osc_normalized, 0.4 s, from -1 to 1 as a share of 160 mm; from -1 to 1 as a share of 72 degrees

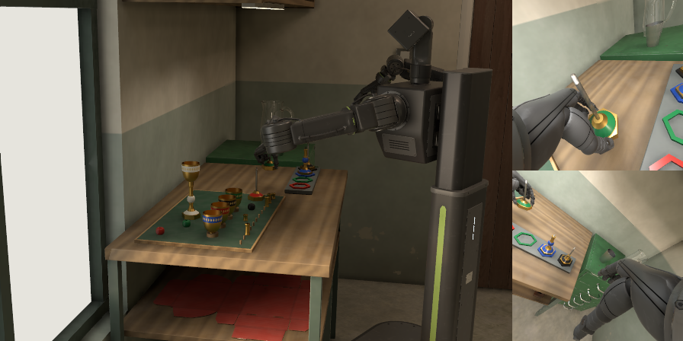R 441 -340 1030, 0 0 -100, 97 26 0, 81, tips 13 -10 103, 18 89 104, 3 90 105, -11 90 102, -24 88 86. L 567 118 853, 0 -35 -93, -100 1 0, 30, tips 13 -11 104, 13 -70 105, 5 -38 53, -8 -36 47, -19 -35 43. Base. Camera -925 1950 1394, 63 -74 -23, -76 -65 1

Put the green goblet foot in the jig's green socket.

[0.000, -0.004, -0.001, 0.000, 0.000, 0.000, -1.00, 0.000, 0.000, 0.000, 0.000, 0.000, 0.000, 0.000, 0.000, 0.000, 0.000, 0.000, 0.000, 0.000, 0.000, 0.000, -0.176, -0.465, -0.098, 0.004, 0.001, 0.008, 0.63, 0.000, 0.000, 0.000, 0.000, 0.000, 0.000, 0.000, 0.000, 0.000, 0.000, 0.000, 0.000, 0.000, 0.000, 0.000, 0.000, 0.000, 0.000]
